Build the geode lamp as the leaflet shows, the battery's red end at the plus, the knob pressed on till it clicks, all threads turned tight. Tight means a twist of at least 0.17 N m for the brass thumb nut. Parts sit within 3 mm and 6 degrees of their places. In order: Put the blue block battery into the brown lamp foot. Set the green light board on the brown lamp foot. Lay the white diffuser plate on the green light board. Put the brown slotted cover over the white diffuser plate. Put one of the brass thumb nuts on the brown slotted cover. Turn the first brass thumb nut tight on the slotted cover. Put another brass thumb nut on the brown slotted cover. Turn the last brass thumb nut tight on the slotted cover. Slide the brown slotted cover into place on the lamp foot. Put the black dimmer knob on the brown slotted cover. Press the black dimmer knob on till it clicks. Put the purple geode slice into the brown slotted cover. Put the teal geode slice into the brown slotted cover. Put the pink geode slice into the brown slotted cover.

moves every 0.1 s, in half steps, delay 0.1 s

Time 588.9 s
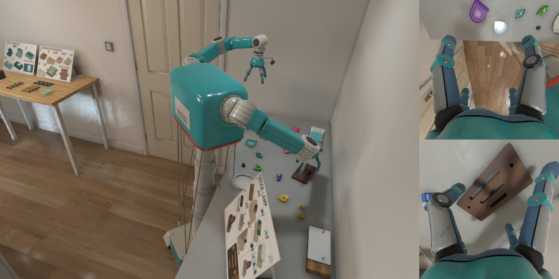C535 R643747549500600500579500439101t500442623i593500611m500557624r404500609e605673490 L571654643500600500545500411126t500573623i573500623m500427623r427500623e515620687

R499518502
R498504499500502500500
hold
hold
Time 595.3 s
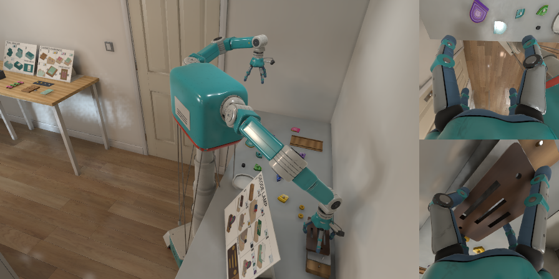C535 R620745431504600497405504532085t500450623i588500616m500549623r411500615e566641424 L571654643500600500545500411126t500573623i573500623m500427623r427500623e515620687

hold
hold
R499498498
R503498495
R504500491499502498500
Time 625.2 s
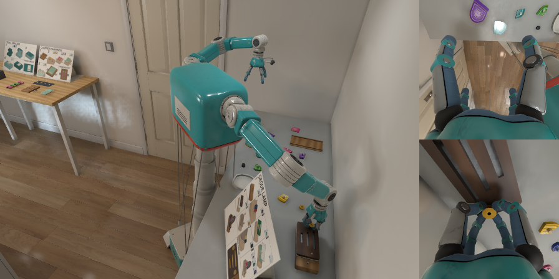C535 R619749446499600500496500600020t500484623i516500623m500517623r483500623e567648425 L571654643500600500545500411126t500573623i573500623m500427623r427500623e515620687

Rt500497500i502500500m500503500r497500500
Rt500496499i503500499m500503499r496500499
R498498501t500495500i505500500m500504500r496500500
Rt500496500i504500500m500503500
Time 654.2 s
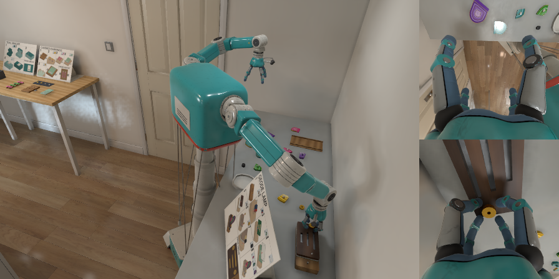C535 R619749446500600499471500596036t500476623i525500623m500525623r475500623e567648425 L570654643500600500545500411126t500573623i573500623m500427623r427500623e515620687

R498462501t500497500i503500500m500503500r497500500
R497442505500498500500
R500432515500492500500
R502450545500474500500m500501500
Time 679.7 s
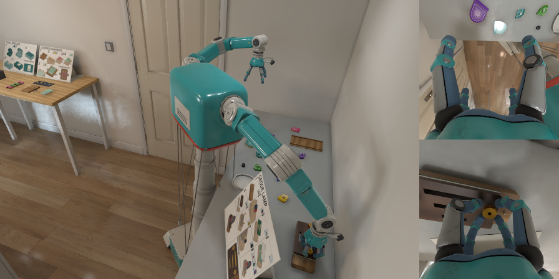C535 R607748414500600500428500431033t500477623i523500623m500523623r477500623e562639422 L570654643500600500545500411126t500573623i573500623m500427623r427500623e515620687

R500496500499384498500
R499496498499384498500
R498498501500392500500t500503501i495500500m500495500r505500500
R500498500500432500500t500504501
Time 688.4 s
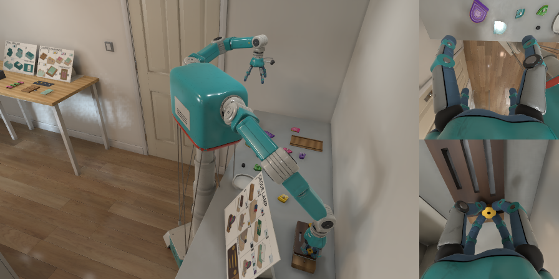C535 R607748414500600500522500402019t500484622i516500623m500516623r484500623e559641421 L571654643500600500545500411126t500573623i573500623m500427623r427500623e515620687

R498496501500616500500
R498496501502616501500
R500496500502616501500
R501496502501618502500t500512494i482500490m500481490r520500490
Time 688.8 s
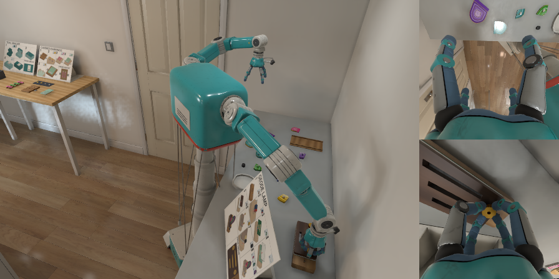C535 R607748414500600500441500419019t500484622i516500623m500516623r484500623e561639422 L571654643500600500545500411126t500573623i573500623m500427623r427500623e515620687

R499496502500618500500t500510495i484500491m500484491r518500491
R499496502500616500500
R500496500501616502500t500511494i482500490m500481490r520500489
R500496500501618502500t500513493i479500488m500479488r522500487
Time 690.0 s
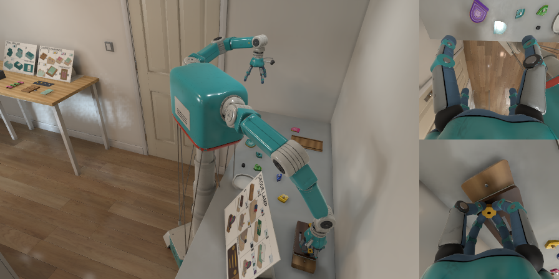C535 R607748414500600500513500599019t500484622i516500622m500516623r484500623e567635424 L571654643500600500545500411126t500573623i573500623m500427623r427500623e515620687

R498496501501618502500
R498496501500618500500
R498496501500608500500t500508496i487500493m500487493r514500493
R498496501502568499500t500503499i495500498m500495498r505500498
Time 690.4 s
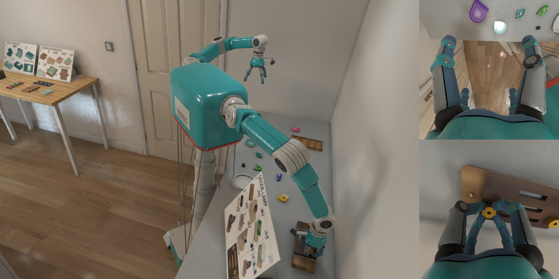C535 R607748414500600499585500553019t500484622i516500622m500516623r484500623e568634425 L571654643500600500545500411126t500573623i573500623m500427623r427500623e515620687

Rt500499500i501500500m500501500r499500500
R498496501500504500500t500498500i502500500m500502500r498500500
Rt500497500i503500500m500503500r497500500
Rt500496500i504500500m500503500r497500500
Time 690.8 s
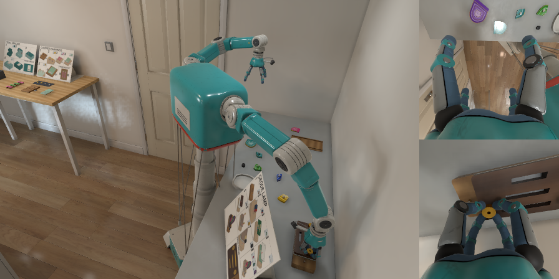C535 R607748414500600500597500525023t500482623i518500623m500518623r482500624e569634425 L570654643500600500545500411126t500573623i573500623m500427623r427500623e515620687

Rt500498500
Rt500498500i503500500m500503500r497500500
Ri502500500
Rt500498500i502500500m500502500
R500498500500492500500
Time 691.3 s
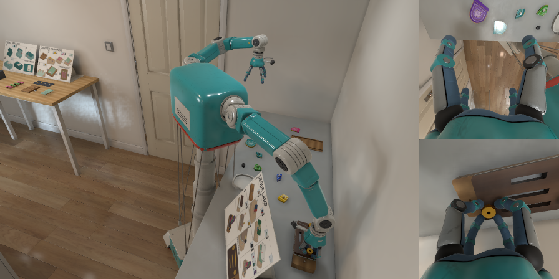C535 R607748414500600500597500525030t500478623i522500623m500522623r478500624e569634425 L570654643500600500545500411126t500573623i573500623m500427623r427500623e515620687

R500498500500452500500
R499498498500408500500t500499501
R498498499500386500500
R498498501499384498500
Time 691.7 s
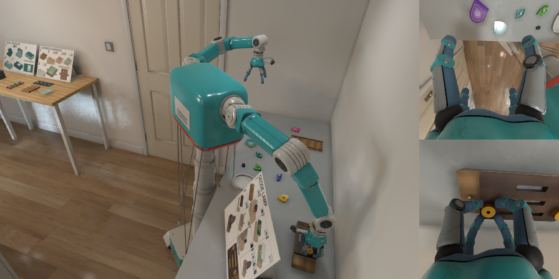C535 R607748414500600500582500558033t500477623i523500623m500523623r477500624e568634425 L571654643500600500545500411126t500573623i573500623m500427623r427500623e515620687

R498498501499384498500
R500498500499384498500
R499498498499384498500
R498498499500384500500
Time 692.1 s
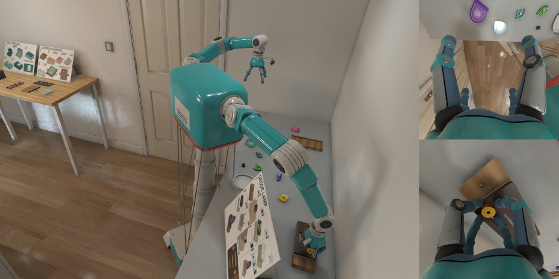C535 R607748414500600500508500600033t500476623i523500623m500523623r477500624e567635424 L570654643500600500545500411126t500573623i573500623m500427623r427500623e515620687

R498498501500382500500
R500498500499382498500
R500498500499384498500e488510493
R499496498499384498500
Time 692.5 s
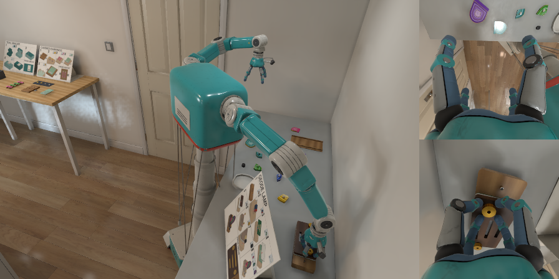C535 R607748414500600500428500570033t500476623i523500623m500523623r477500624e565636424 L570654643500600500545500411126t500573623i573500623m500427623r427500623e515620687

R499498498499384498500
R500498500499384498500
R498498501499384498500
R498498501499384498500
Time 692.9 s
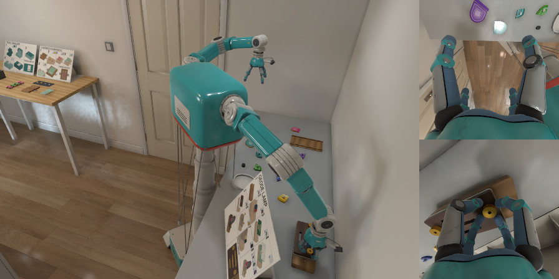C535 R607748414500600500401500489033t500476623i523500623m500523623r477500624e563638422 L570654643500600500545500411126t500573623i573500623m500427623r427500623e515620687

R498498499499382498500
R499496498499384498500
R499496498498384499500
R500498500499384498500
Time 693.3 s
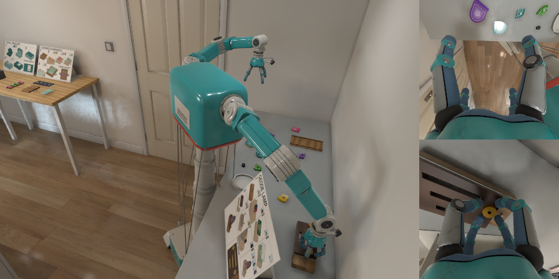C535 R607748414500600500445500417033t500476623i523500623m500523623r477500624e561639422 L570654643500600500545500411126t500573623i573500623m500427623r427500623e515620687

R500498500500384500500
R499498498500390500500t500505500i496500501m500496500r505500500
R500498500500432500500t500506500i496500500m500495500r506500500
R498498501t500506500i495500500m500495500r506500500
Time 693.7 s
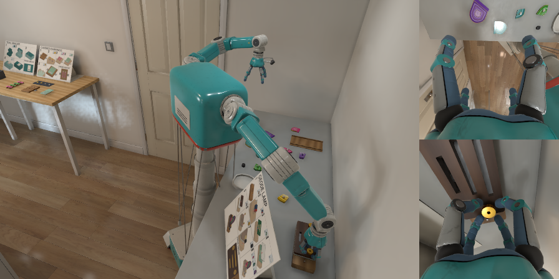C535 R607748414500600500527500404031t500477624i523500623m500522623r478500624e559641421 L570654643500600500545500411126t500573623i573500623m500427623r427500623e515620687

R501498502499496498500t500506500i494500500m500495500r506500500
R500498500t500502500i495500500m500495500r501500500
Rt500500499i494500500m500499500r501500499
Rt500506497i494500497m500493497r509500496
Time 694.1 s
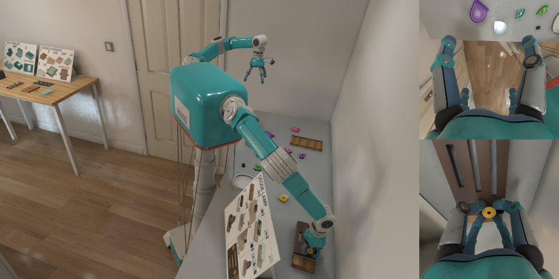C535 R607748414500600500537500407022t500483624i518500624m500518624r482500625e559641421 L570654643500600500545500411126t500573623i573500623m500427623r427500623e515620687

Rt500513494i485500492m500484492r519500491
Rt500515493i483500490m500481490r522500489
hold
Ri483500490m500482490
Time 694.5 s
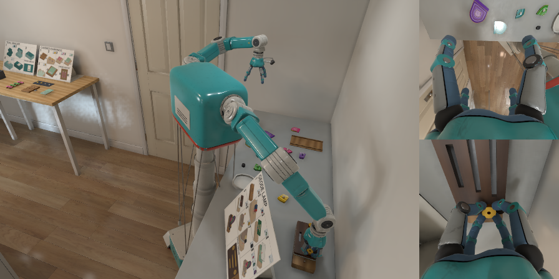C535 R607748414500600500537500407019t500484623i516500623m500517623r483500624e559641421 L570654643500600500545500411126t500573623i573500623m500427623r427500623e515620687

Rm500482490
Rt500514493i482500490m500481490
R500496500500508500500m500481489r521500488
R500496500500550500500i481500489m500480489r522500488
R500496500501592502500
R500496500502612501500t500515492m500479488r522500487
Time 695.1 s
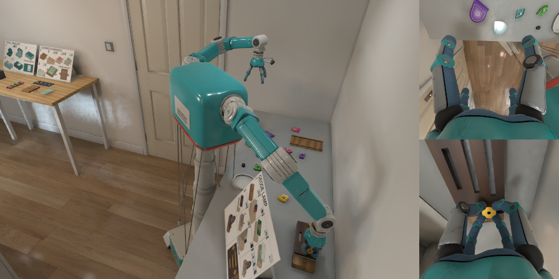C535 R607748414500600500522500402018t500484623i516500623m500516623r484500623e559640421 L570654643500600500545500411126t500573623i573500623m500427623r427500623e515620687

R500496500500616500500i480500488r523500487
R498496501500616500500
R498496501500616500500t500516491i479500487m500478487
R498496501501618502500r524500486
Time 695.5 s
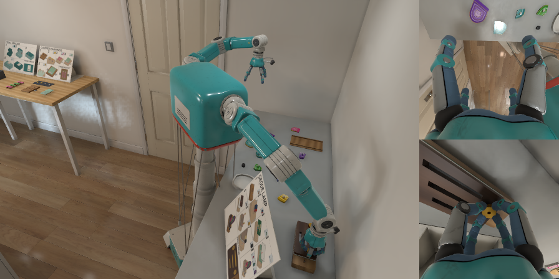C535 R607748414500600500441500419018t500485623i516500623m500516623r484500623e561639422 L571654643500600500545500411126t500573623i573500623m500427623r427500623e515620687

R498496501501616502500i478500487m499477486
R498496501500616500500r524500485
R498496501500616500500t500517491i477500486r525500485
R498496501502616501500m499476486
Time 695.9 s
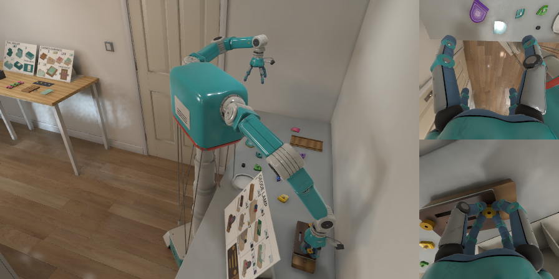C535 R607748414500600500400500495018t500485623i516500623m500516623r484500623e563637423 L571654643500600500545500411126t500573623i573500623m500427623r427500623e515620687

R499496502501616502500
R499496502501618502500
R499496502500616500500
R500496500500616500500e502498501
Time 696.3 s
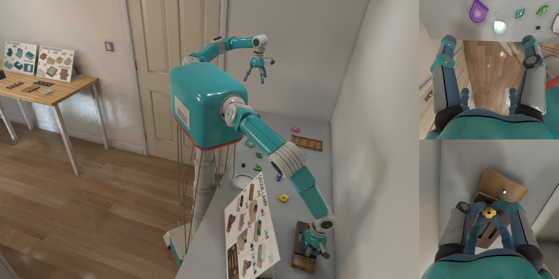C535 R607748414500600500432500574018t500485623i516500623m500516623r484500623e565636424 L571654643500600500545500411126t500573623i573500623m500427623r427500623e515620687

R500496500501616502500
R498496501501618502500
R498496501501618502500
R498496501502616499500
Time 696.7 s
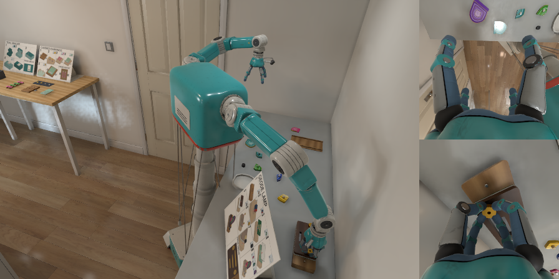C535 R607748414500600500513500599018t500485623i516500623m500516623r484500623e567635424 L570654643500600500545500411126t500573623i573500623m500427623r427500623e515620687

R498496501500616500500
R498496501501616502500
R500496500501608502500t500513493i482500490m500482490r519500490
R500496500500568500500t500504498i494500497m500493497r507500497
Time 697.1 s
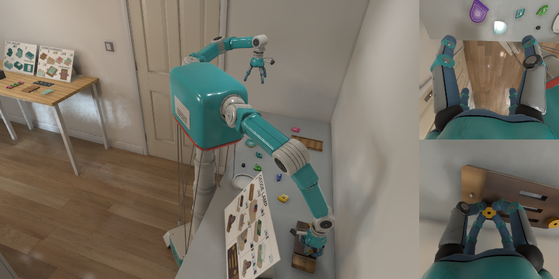C535 R607748414500600500585500553018t500485623i515500623m500516623r484500623e568634425 L571654643500600500545500411126t500573623i573500623m500427623r427500623e515620687

Rt500499500i501500500m500501500r499500500
R498496501502504499500t500498500i502500500m500502500r498500500
Rt500497500i503500500m500503500r497500500
R498498501500500500500t500497500i504500500m500504500r497500500
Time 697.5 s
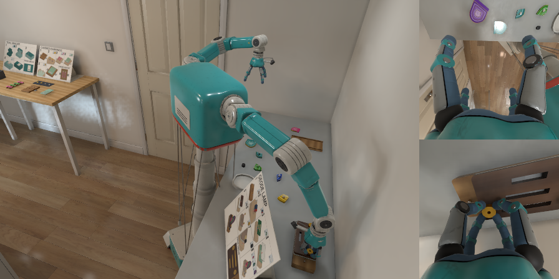C535 R607748414500600500597500525022t500482624i518500623m500518623r482500624e569634425 L570654643500600500545500411126t500573623i573500623m500427623r427500623e515620687

Rt500495500i505500500m500505500r495500499
Rm500503500
Rm500502500
Rr499500500
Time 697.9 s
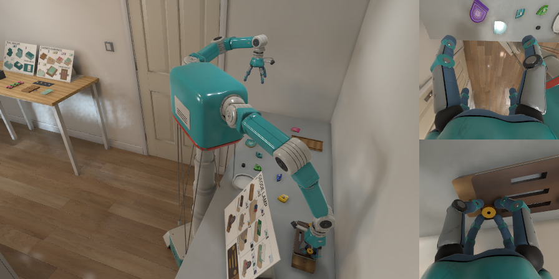C535 R607748414500600500597500525031t500478623i522500623m500522623r478500623e569634425 L570654643500600500545500411126t500573623i573500623m500427623r427500623e515620687

R499498498500492500500
R499498498500456500500
R498498501500416500500
R498498501499398498500
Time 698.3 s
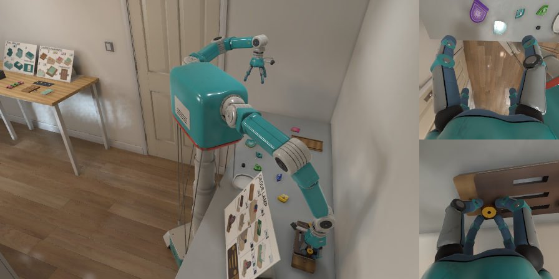C535 R607748414500600500592500539033t500477623i523500623m500523623r477500623e569634425 L571654643500600500545500411126t500573623i573500623m500427623r427500623e515620687

R498498499499394498500
R500498500499394498500
R500498500500392500500
R499498498500392500500
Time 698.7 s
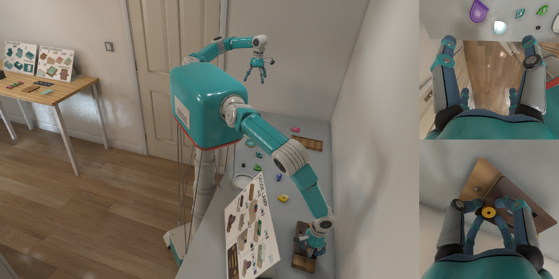C535 R607748414500600500538500592033t500477623i523500623m500523623r477500623e567635425 L570654643500600500545500411126t500573623i573500623m500427623r427500623e515620687

R499498498499394498500
R498496501499396498500
R498496501499394498500
R500498500499394498500e486510494 Le498500501
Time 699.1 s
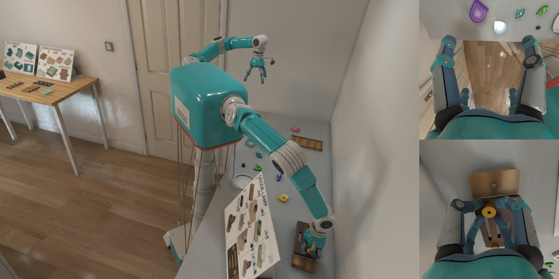C535 R607748414500600500459500591033t500477623i523500623m500523623r477500623e566636424 L570654643500600500545500411126t500573623i573500623m500427623r427500623e515620687

R500498500499394498500
R498498499499394498500
R500498500499394498500
R500498500500394500500
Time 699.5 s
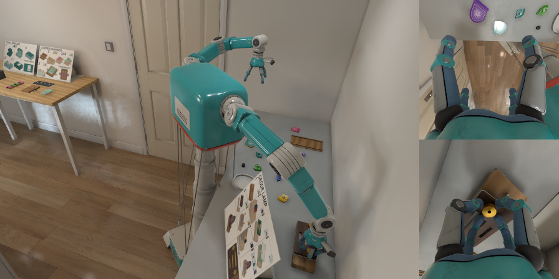C535 R607748414500600500406500534033t500477623i523500623m500523623r477500623e563637423 L570654643500600500545500411126t500573623i573500623m500427623r427500623e515620687

R499496498498394501500
R498498499499394498500
R500498500499394498500
R500498500499396498500
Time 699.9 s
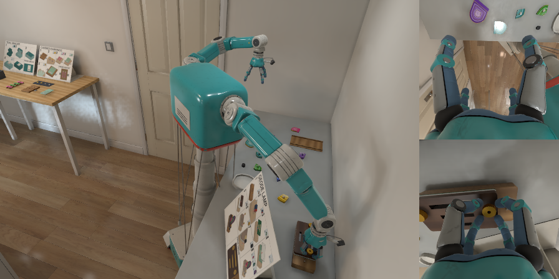C535 R607748414500600500410500456033t500477623i523500623m500523623r477500623e562638422 L571654643500600500545500411126t500573623i573500623m500427623r427500623e515620687

R498498501500400500500t500505500i496500500m500495500r504500500
R499498498500438500500t500506500i495500500m500494500r505500500
R499498498500478500500t500506500i495500500m500494500r505500500
Rt500506500i495500500m500494500r505500500
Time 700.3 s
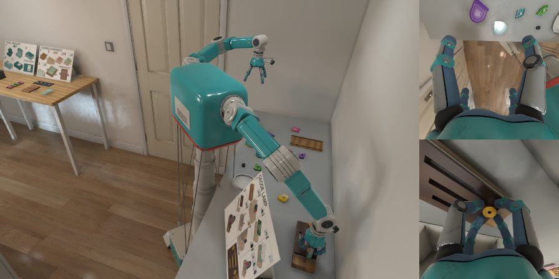C535 R607748414500600500456500410026t500481624i521500623m500520624r479500623e561640422 L570654643500600500545500411126t500573623i573500623m500427623r427500623e515620687

Rt500501500i495500500m500496500r505500500
Rt500500499i497500500m500499499r501500500
Rt500508496i491500495m500488494r509500495
Rt500515493i482500490m500480489r518500490
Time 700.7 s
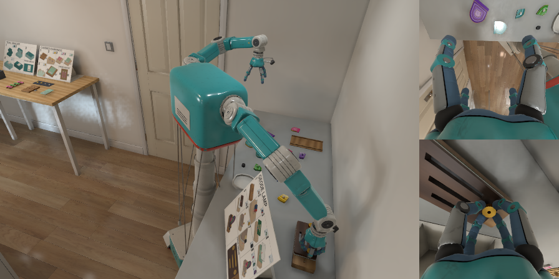C535 R607748414500600500457500410022t500482624i517500624m500518624r482500624e561640422 L570654643500600500545500411126t500573623i573500623m500427623r427500623e515620687

Rt500519490i476500485m500474484r524500485
Rm500475485r523500486
Rr522500487
hold
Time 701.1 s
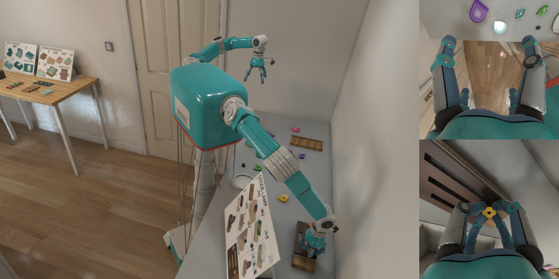C535 R607749414500600500457500410018t500485623i516500622m500516623r484500622e560640422 L571654643500600500545500411126t500573623i573500623m500427623r427500623e515620687

hold
R498498501500514500500
R498500501500532500500
R498500501500554500500
R498498501500568500500
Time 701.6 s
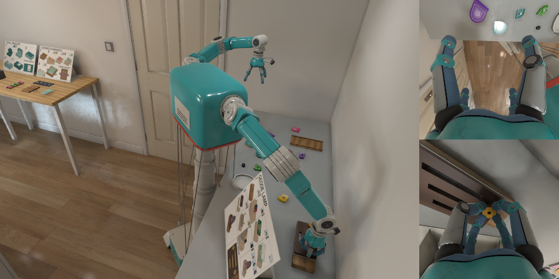C535 R607749414500600500442500418018t500485623i516500622m500516623r484500622e561640422 L570654643500600500545500411126t500573623i573500623m500427623r427500623e515620687

R498498501500576500500
R498500501500576500500
R498500501501576502500
R498498501502576501500
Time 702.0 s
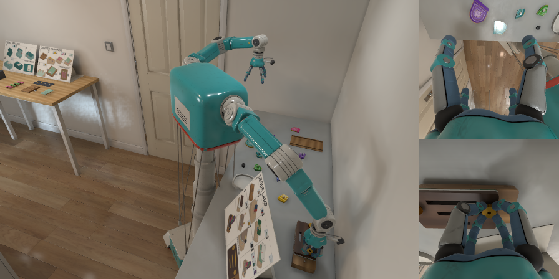C535 R607749414500600499408500462018t500485623i516500622m500516623r484500622e562639422 L570654643500600500545500411126t500573623i573500623m500427623r427500623e515620687

R498498501502568499500
R498500501500558500500
R498500501501554502500
R498498501501552502500
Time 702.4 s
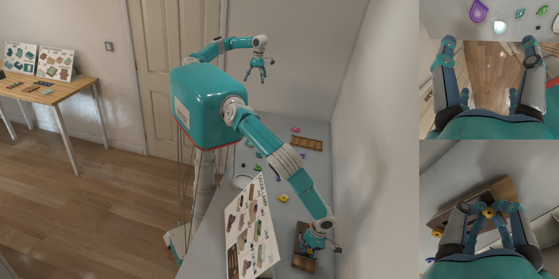C535 R607749414500600500401500510018t500485623i516500622m500516623r484500622e563638423 L570654643500600500545500411126t500573623i573500623m500427623r427500623e515620687

R498498501500552500500
R498500501500552500500
R498498501500552500500
R498498501501552502500
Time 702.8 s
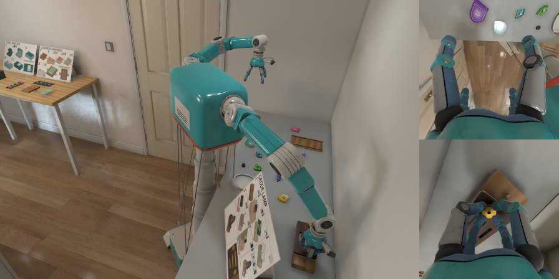C535 R607749414500600500412500548018t500485623i516500622m500516623r484500622e564637423 L570654643500600500545500411126t500573623i573500623m500427623r427500623e515620687

R498500501501552502500
R498498501500554500500
R498498501500552500500
R498500501502552499500
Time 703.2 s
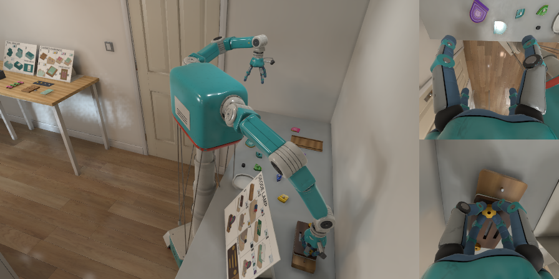C535 R607749414500600500438500578018t500485623i515500622m500516623r484500622e565636423 L571654643500600500545500411126t500573623i573500623m500427623r427500623e515620687

R498498501502554499500
R498498501501552502500
R500500500501552502500
R498498501500554500500
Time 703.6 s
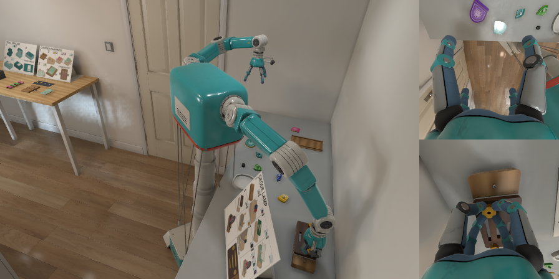C535 R607749414500600500473500596018t500485623i515500622m500516623r484500622e566636424 L571654643500600500545500411126t500573623i573500623m500427623r427500623e515620687

R498498501500554500500
R500500500500552500500
R500498500500552500500
R500498500500552500500
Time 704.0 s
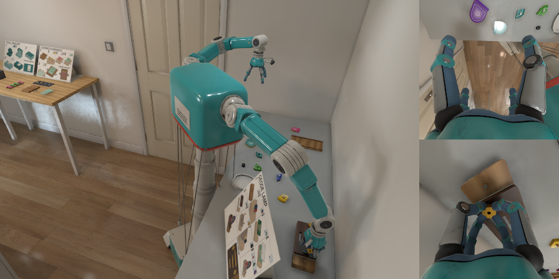C535 R607749414500600500512500599017t500485623i515500622m500516623r484500622e567635424 L570654643500600500545500411126t500573623i573500623m500427623r427500623e515620687

R500500500502554501500
R500498500502552499500
R500498500500538500500
R500498500500524500500
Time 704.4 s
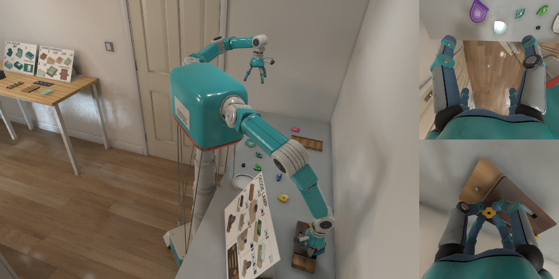C535 R607749414500600500548500588017t500485623i515500622m500516623r484500622e567635425 L570654643500600500545500411126t500573623i573500623m500427623r427500623e515620687

R500498500500520500500
R500498500500518500500
R500498500500518500500
R500498500500518500500
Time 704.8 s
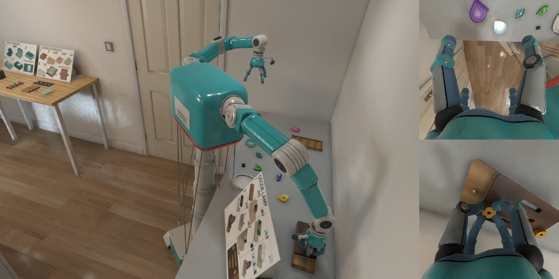C535 R607749414500600500560500580017t500485623i515500622m500515623r484500622e568635425 L570654643500600500545500411126t500573623i573500623m500427623r427500623e515620687

R500498500500518500500
R500498500500520500500
R500498500500520500500
R500498500502518499500
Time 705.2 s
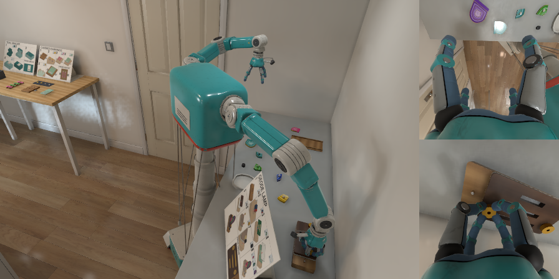C535 R607749414500600500570500571017t500485623i515500622m500515623r484500622e568635425 L570654643500600500545500411126t500573623i573500623m500427623r427500623e515620687

R500498500500500500500
hold
hold
hold
